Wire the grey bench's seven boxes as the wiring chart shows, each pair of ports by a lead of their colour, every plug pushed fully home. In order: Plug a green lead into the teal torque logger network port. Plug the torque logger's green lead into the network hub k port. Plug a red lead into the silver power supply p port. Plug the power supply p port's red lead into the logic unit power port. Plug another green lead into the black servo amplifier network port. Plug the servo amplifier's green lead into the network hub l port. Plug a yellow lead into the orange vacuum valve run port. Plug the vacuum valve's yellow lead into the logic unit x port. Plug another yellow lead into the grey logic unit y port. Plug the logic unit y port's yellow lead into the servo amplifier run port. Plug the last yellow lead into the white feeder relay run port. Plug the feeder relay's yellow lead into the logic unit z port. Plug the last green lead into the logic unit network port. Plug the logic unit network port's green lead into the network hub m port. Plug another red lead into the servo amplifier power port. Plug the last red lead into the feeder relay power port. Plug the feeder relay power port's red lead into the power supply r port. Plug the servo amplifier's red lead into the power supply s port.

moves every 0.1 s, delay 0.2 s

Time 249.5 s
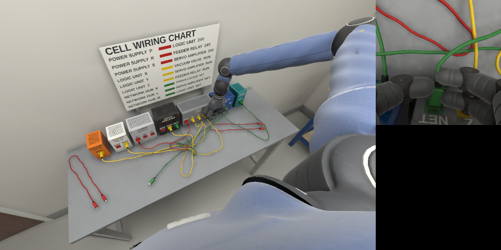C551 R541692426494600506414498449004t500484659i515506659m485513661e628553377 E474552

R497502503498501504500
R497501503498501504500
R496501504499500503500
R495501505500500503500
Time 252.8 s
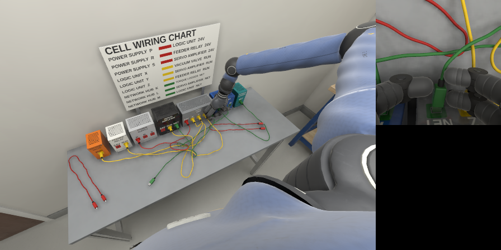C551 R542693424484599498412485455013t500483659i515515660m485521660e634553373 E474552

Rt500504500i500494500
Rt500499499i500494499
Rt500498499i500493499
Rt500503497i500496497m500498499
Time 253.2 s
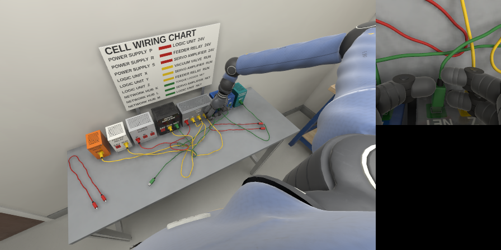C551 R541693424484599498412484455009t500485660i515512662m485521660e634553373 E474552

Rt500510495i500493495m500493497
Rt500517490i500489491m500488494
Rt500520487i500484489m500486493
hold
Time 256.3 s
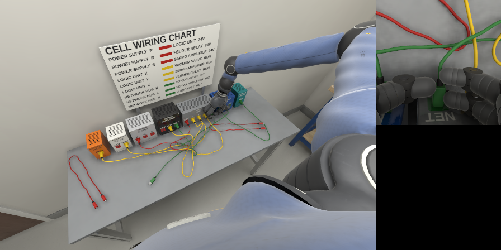C551 R541692426483599498412484455007t500485658i515512660m485517659e633554374 E474552

Rt500499500i500501500m500500501
R501498498i500499500
R502496496
R503494493501501499500
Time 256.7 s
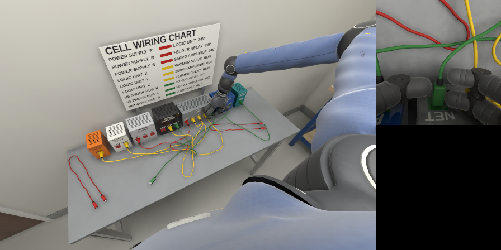C551 R541692427484599498412485455016t500481658i515519660m485519660e633554374 E474552

R503495489501501498500
R504498487502502497500m500498499
R505501490502502496500m500499499
R505503493501501497500e499499501
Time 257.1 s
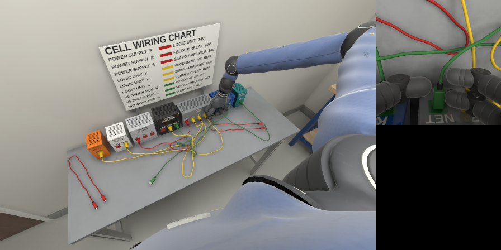C551 R542691424485599499411486456016t500480659i515518660m485519661e634553372 E474552

R504502497
R503499501500501499500
R500498503
R498498504i500499501
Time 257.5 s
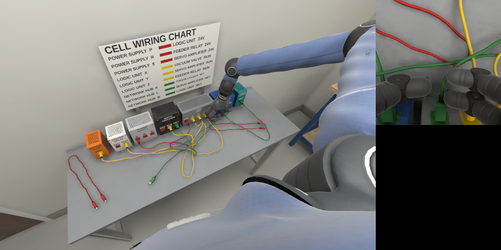C551 R545691422489599501410491457016t500480659i515518660m485518660e635552372 E474552

R497497504
R495497505
hold
Rm500498500
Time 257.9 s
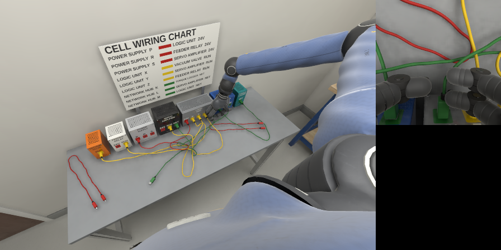C551 R544691423490599501410491458016t500480659i515518661m485519660e634552373 E474552

hold
Ri500499499
hold
R499498501
R500498499
R500498499
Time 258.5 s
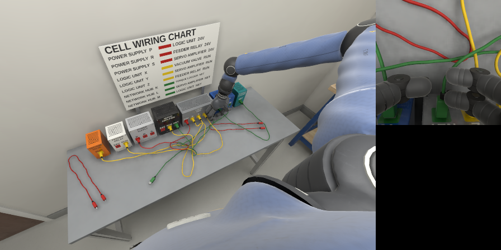C551 R544691423490599501410491457015t500480659i515518660m485518660e633552374 E474552

R500498499500500500500
R500494499
R499490497
R495485492500499500500i500501500
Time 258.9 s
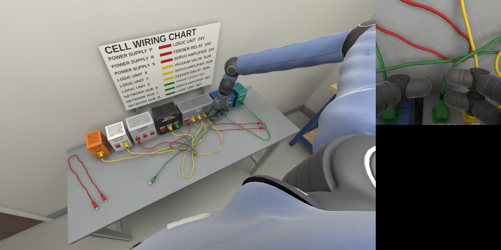C551 R544691422489599502410491457015t500480659i515517660m485518660e634552372 E474552

R490482485500496500500
R480482474500492499500m500501500e495494504
R470483465500488498500t500497500i500504500m500504500e486493511
R465485462500485498500e483493513
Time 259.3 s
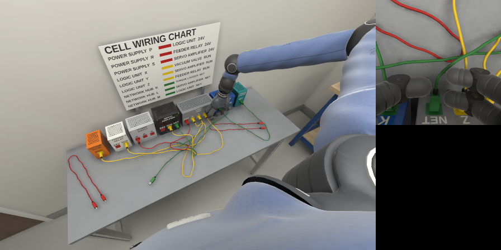C551 R542686419489599501411491455015t500480659i515518660m485517660e636550371 E474552

R464487462500483499500
R464490461499479499500
R465494460499476499500
R464497460500473499500e469499519
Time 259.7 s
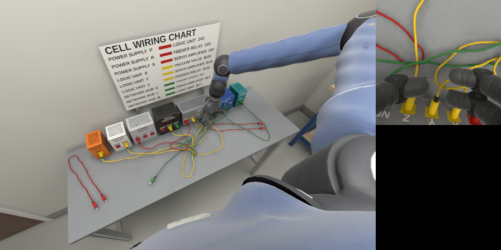C551 R528680404491600500423493436021t500477659i515521660m485521660e629548376 E474552

R464498459500471499500e463498521
R464498459500471499500e460498521
R464499460500471499500e459500519
R464499460500471500500e455501519
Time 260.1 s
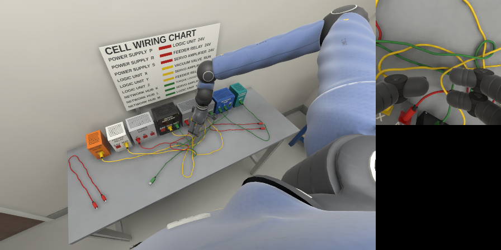C551 R512679386494600497455495411022t500477659i515522660m485521660e614547385 E474552

R465498460500471500500e455502517
R464497461501471500500e448500517
R465500459501471499500
R464498460501471500500
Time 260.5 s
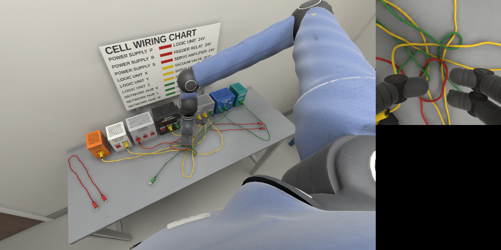C551 R496679369496600496499496400022t500477659i515522660m485521660e593547395 E474552

R464498460500471500500e443503510
R465499461500472500500e441502507
R465500461501473500500
R466502462501477501500
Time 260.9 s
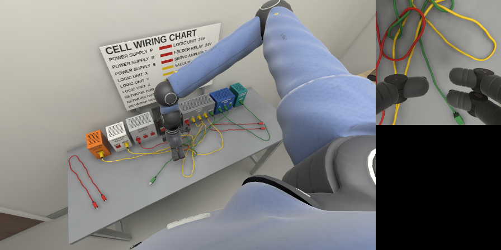C551 R480679352499600497543497410022t500477659i515522660m485521660e566547401 E474552

R467503463501481501500e445507498
R470506465501485500500
R472508468500488500500
R477507474500491501500
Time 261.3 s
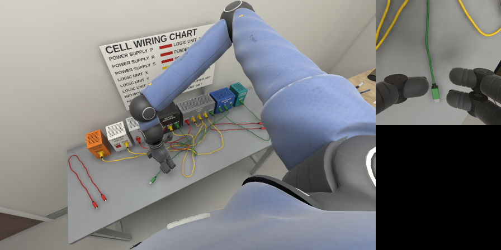C551 R465679335500600498572499431022t500477659i515522660m485521660e538549401 E474552

R483505480501494501500
R491502489
R497500496500499500500
hold
